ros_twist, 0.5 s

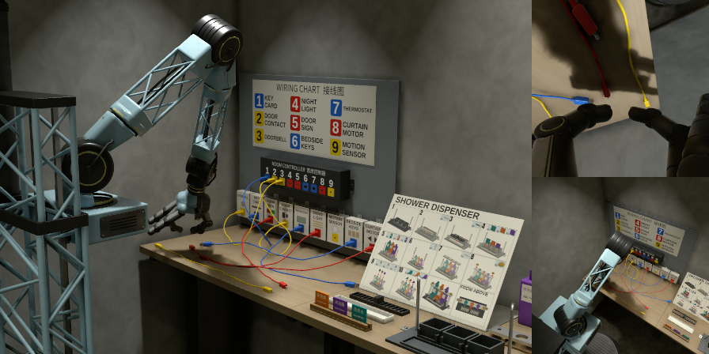R 553 204 72, 9 43 -90, -87 48 14, 24, tips 0 -24 158, 30 125 157, 0 23 160, -30 123 159. Base. Camera -885 -1632 700, 69 70 -18, 71 -70 0

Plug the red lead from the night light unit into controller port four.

twist: {linear: {x: 0.057, y: 0.018, z: -0.051}, angular: {x: -0.03, y: -0.08, z: 0.40}}
gripper: {position: 0.024}
thumb: {thumb_x: 0.000, thumb_y: 0.000, thumb_z: 0.000}
index: {index_x: 0.000, index_y: 0.000, index_z: 0.000}
middle: {middle_x: 0.000, middle_y: 0.000, middle_z: 0.000}
ring: {ring_x: 0.000, ring_y: 0.000, ring_z: 0.000}
cmd_vel: {linear: {x: 0.000, y: 0.000}, angular: {z: 0.000}}
